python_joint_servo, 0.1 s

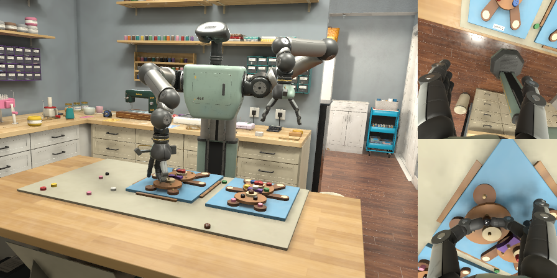R joints 99 1 -125 51 -67 28 -72, 668 -71 909, 0 1 -100, -82 -58 -1, 9, tips 0 -15 128, 23 87 141, 0 12 130, -23 78 145. L joints 167 60 -145 130 -84 34 -125, 373 351 1133, 0 0 -100, 0 -100 0, 126, tips 0 76 145, 23 -74 147, 0 -74 147, -23 -74 147. Torso joints 744. Base. Camera 1864 349 1324, -96 -20 -19, -21 98 4
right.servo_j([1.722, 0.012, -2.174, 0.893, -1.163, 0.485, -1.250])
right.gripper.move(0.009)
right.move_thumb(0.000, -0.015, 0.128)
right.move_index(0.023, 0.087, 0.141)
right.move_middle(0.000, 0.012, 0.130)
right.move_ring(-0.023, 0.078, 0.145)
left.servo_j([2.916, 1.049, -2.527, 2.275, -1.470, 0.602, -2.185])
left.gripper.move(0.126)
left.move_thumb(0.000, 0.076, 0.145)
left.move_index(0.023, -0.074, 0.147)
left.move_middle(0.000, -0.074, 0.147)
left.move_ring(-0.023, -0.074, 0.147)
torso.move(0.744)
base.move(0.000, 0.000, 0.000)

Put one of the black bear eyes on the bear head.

right.servo_j([1.718, 0.008, -2.177, 0.885, -1.161, 0.486, -1.251])
right.gripper.move(0.000)
right.move_thumb(0.000, -0.007, 0.124)
right.move_middle(0.000, -0.001, 0.122)
right.move_ring(-0.023, 0.079, 0.145)
